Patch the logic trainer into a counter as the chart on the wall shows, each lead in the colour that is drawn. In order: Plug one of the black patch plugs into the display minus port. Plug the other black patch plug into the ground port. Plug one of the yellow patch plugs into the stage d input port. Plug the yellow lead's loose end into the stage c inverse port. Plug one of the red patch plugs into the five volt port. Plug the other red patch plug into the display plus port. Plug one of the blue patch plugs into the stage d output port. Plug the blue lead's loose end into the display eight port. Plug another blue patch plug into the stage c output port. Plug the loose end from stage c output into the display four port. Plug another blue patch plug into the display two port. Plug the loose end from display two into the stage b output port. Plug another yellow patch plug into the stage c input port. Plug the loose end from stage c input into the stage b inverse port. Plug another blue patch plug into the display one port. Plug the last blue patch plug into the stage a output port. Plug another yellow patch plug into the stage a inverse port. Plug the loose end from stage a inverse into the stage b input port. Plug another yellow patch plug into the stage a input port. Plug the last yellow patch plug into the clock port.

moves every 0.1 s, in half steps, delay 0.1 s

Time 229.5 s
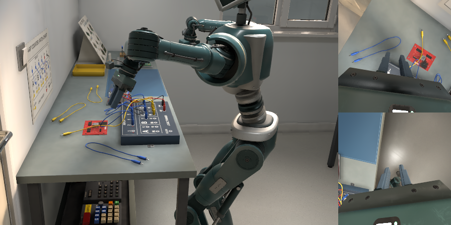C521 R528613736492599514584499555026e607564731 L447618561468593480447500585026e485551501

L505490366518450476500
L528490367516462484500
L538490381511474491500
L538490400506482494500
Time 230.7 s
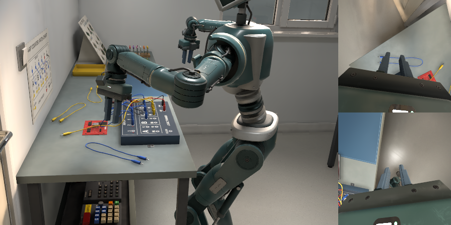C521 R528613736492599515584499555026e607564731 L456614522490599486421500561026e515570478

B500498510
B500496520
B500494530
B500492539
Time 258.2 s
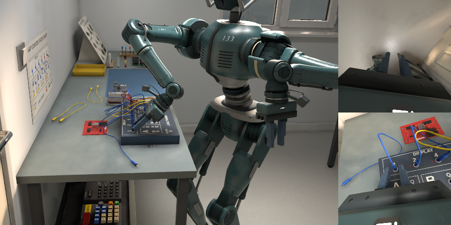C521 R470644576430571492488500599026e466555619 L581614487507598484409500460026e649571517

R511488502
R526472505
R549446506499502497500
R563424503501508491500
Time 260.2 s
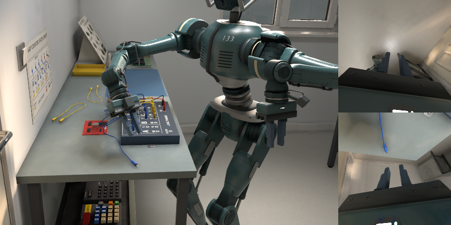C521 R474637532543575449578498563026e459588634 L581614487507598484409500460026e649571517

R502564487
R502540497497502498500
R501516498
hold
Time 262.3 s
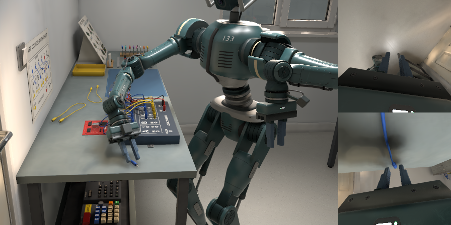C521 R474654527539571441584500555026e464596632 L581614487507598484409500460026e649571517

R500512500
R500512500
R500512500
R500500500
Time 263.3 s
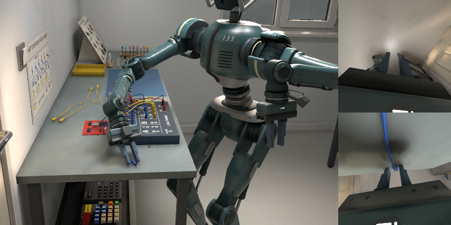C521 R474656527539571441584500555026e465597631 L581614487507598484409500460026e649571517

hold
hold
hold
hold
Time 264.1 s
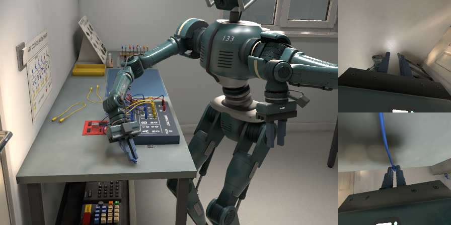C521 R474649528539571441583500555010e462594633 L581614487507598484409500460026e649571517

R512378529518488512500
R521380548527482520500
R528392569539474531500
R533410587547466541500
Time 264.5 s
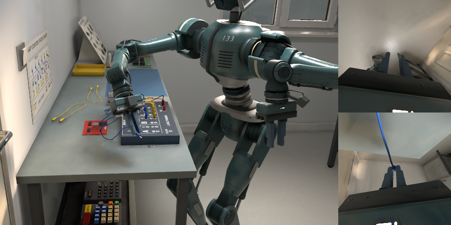C521 R478625537533585460576501565010e457573634 L581614487507598484409500460026e649571517

R536436601549462549500
R536462605547462553500
R535482610546462557500
R535492607542460559500
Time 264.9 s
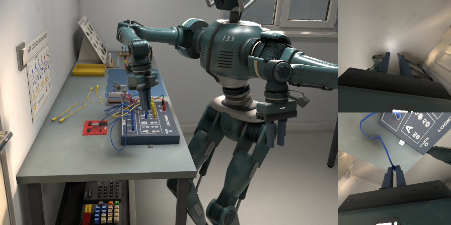C521 R485615558504600496556501583010e459554631 L581614487507598484409500460026e648571517

R531498605537460563500e534432470
R530502599533462565500e542438463
R527510593527462568500e553450449
R525522581522462568500e568458434
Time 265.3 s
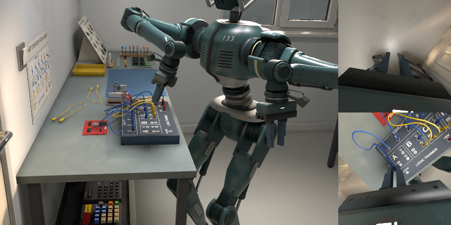C521 R492615578458590513531501595010e467542624 L581614487507598484409500460026e648570517

R516554559517468557500e578476422
R504594534511478541500e571522418
R477600516504488522500e529550449
R452578511e483552493
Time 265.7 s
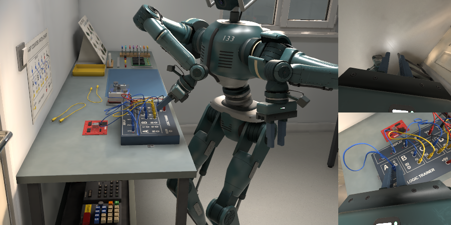C521 R492631587430571510513500599010e480544609 L581614487507599484409500460026e649571517

R444542508e465528520
R457518507
R477504502
R493500500
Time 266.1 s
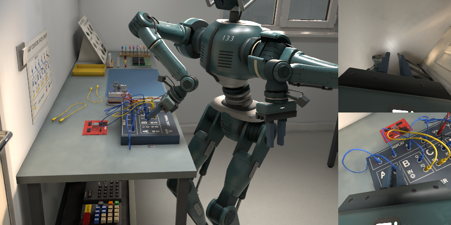C521 R483636588430571509513500599010e474547613 L581614487507598484409500460026e649570517

hold
hold
R500500500
hold
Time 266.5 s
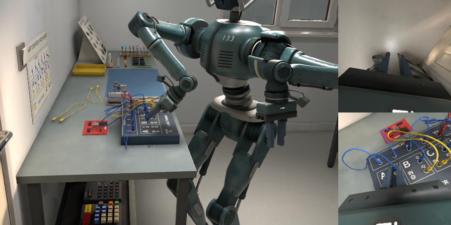C521 R483636588430571509513500599010e474547613 L581614487507598484409500460026e649570517

hold
hold
R501506498
R503514495
R503516495
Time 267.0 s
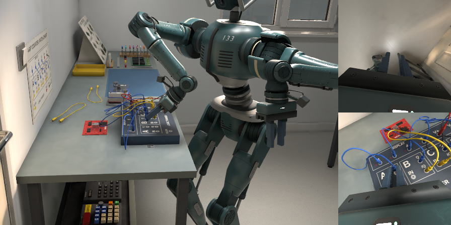C521 R483638588430571509513500599010e474548612 L581614487507598484409500460026e649570517

R501516498
R500514500
R500512500
R500508500
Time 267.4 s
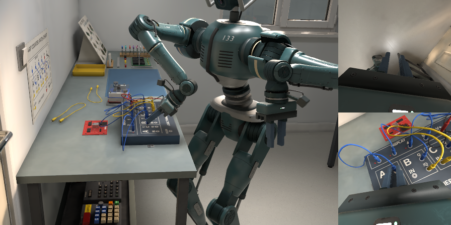C521 R484640587430571509513500599010e475550611 L581614487507598484409500460026e649570517

hold
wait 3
R500504500
R500508500
R500512500
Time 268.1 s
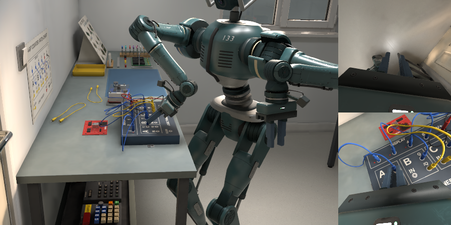C521 R484641588430571509513500599010e475551611 L581614487507598484409500460026e649570517

R500516500
R500516500
R500518500
R501520498
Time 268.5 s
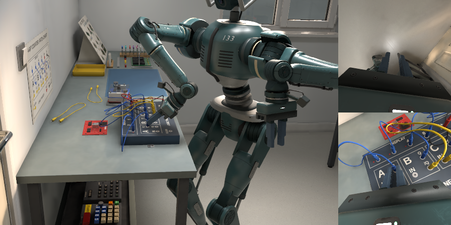C521 R484643588429570510513500599010e475553610 L581614487507598484409500460026e649570517

R501522498
R503522499
R503528499
R500502500501500496500
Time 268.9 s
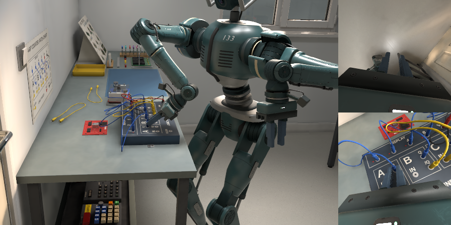C521 R484644587428568510513500599010e476554609 L582614487507598484409500460026e649570517

hold
hold
hold
hold
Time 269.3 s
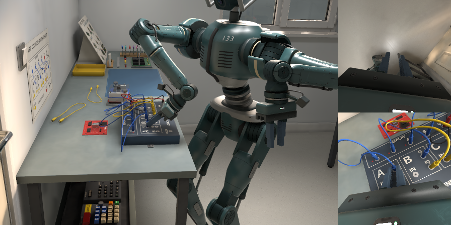C521 R484644588429570510513500599010e475553610 L581614487507598484409500460026e649570517

hold
R501496498498498499516
hold
hold
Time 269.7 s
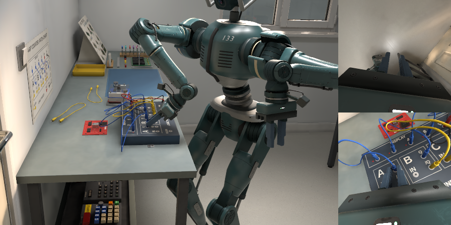C521 R484644587430570509513500599023e475553610 L581614487507598484409500460026e649570517

hold
R507496500
R519484501
R536460500499502497500
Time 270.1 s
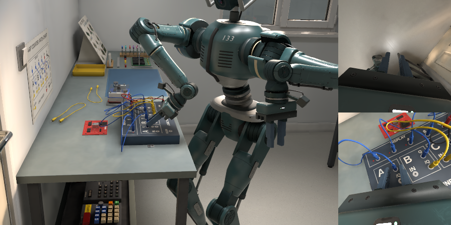C521 R486642587430570509513500599026e476552610 L581614487507598484409500460026e649570517

R549432502499506494500
R525418509497518483500
R471422526493534467500
R422438537487546455500
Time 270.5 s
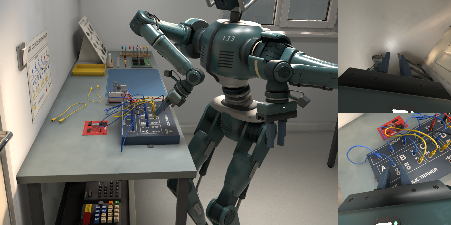C521 R487625590444581517529500596026e470543619 L581614487507599484409500460026e649570517

R400458542482550452500
R394476540478550454500
R391486538474550456500
R387492536470550458500
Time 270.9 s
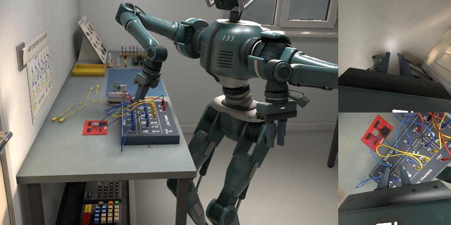C521 R467620598476596516558501582026e454543655 L581614487507599484409500460026e649570517

R386496535468550462500
R384500533466550465500
R384502531462550470500e505538602
R380504529457548474500
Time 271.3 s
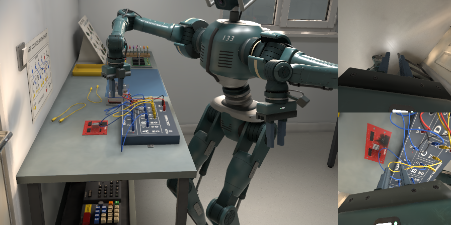C521 R440620606506599491586499552026e452552681 L581614487507599484409500460026e649570517

R379506527457548478500
R376510528457548481500
R375516525455548485500
R375528525454546489500
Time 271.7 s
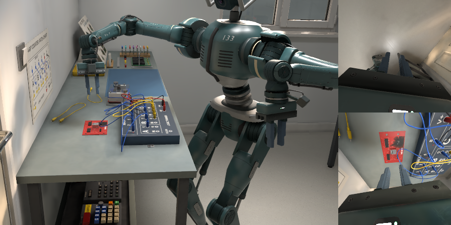C521 R414623612510590458598499520026e454561693 L581614487507599484409500460026e649570517

R378540525456544495500
R389558522461540498500
R400576520466536501500
R421586515473528501500
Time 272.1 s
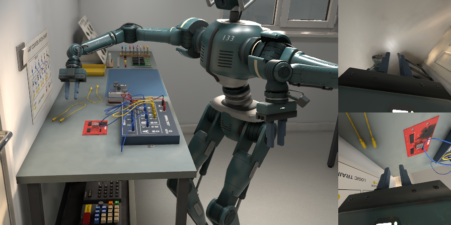C521 R392636618496575435600499493026e455572693 L581614487507599484409500460026e649570517

R446586510482520502500
R469572503489512502500
R488550497
R498528496497502501500
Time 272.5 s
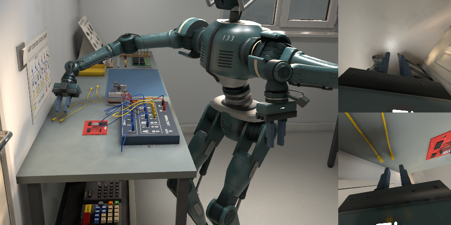C521 R386649619490571430599499485026e454582688 L581614487507598484409500460026e649570517

R502512497
hold
R501500498
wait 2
R501502498
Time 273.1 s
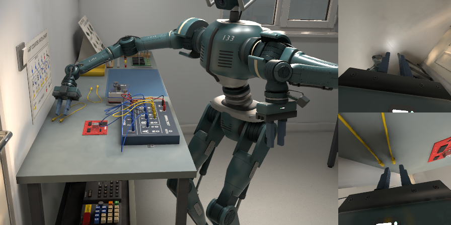C521 R386650619490570430599499485026e454583687 L581614487507598484409500460026e649570517

R501506496500502500500
R499510494502504501500
R499512494502506501500
R498512496501506503500
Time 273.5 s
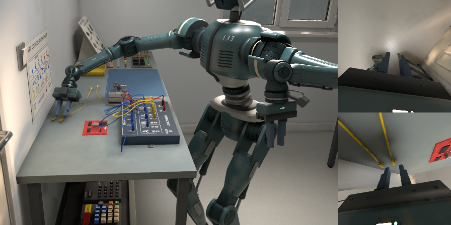C521 R386652618488571430598500483026e454583687 L581614487507598484409500460026e649570517

R499512497499506502500e499496502
R498510499500504500500e499496497
R498510499
R501514498
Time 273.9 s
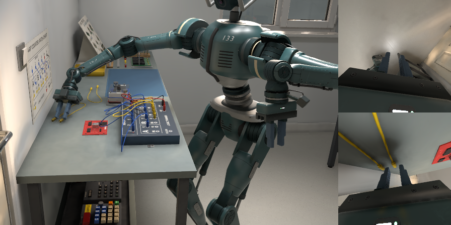C521 R386654618486571431598500480026e454583687 L581614487507598484409500460026e649570517

R500514500
R500512500
R500512500
R500500500
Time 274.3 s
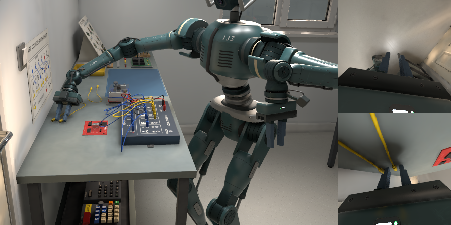C521 R386656618485570430598500480026e454585686 L581614487507598484409500460026e649570517

hold
hold
hold
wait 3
R503500502
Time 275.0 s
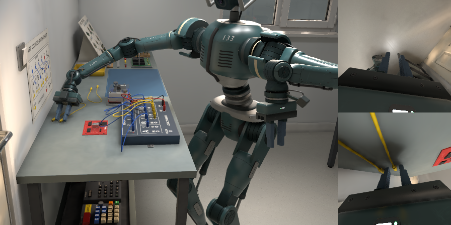C521 R386656618486571431598500480026e454584686 L581614487507598484409500460026e649570517

R507498504500502500500
R507500504
R502506501
R500510500
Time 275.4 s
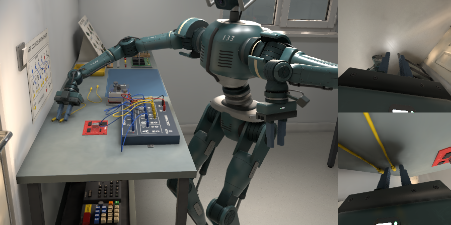C521 R387656618485571431598500479025e455584688 L581614487507598484409500460026e649570517

R500500500
hold
hold
hold
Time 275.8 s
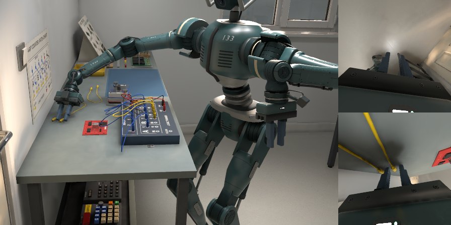C521 R387656618485571431598500479026e454584688 L581614487507598484409500460026e649570517

hold
hold
R500500500500500500474
hold
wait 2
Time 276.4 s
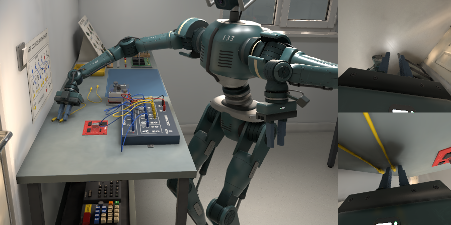C521 R387656618485571431598500479011e455584688 L581614487507598484409500460026e649570517

hold
hold
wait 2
R500482500
R503458499
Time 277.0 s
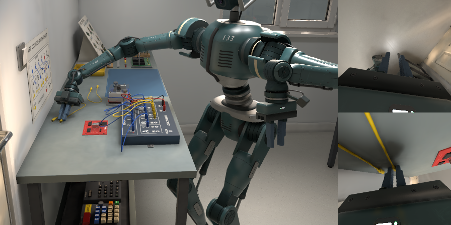C521 R387655618485571431598500479010e455583688 L581614487507598484409500460026e649570517

R514420497506494499500
R530394494511486498500
R559384487524472497500
R588396484534460496500
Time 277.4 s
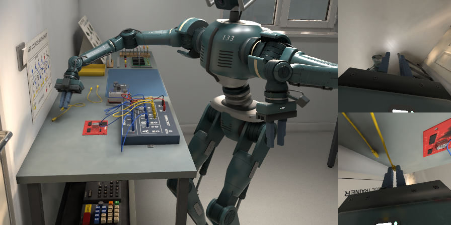C521 R393635617492576436599500489010e455571694 L581614487507598484409500460026e649570517

R609412481542450499500
R620432481545446504500
R631450479548442510500e496444478
R637466478549440513500
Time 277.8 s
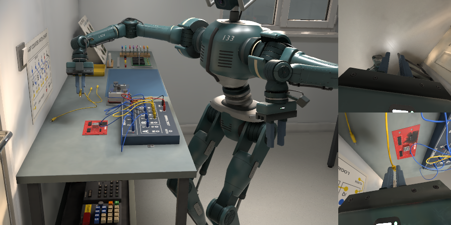C521 R416620612508592462597501525010e455559694 L581614487507598484409500460026e649570517

R639478475548440518500
R636488475546442521500
R635494474543442526500
R631496472538442530500
